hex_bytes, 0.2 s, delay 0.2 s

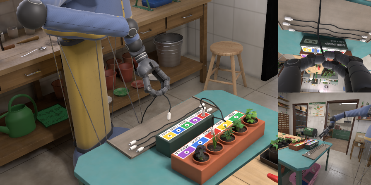R 45 901 1642, 44 79 -43, 69 0 72, 0, tips 0 -11 160, 15 7 161, -15 4 160. Base. Camera 1878, -3 47 88, 100 7 0

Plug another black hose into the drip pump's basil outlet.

7367E98FD7B57B77A1FFF800800800800800800800800800800800800
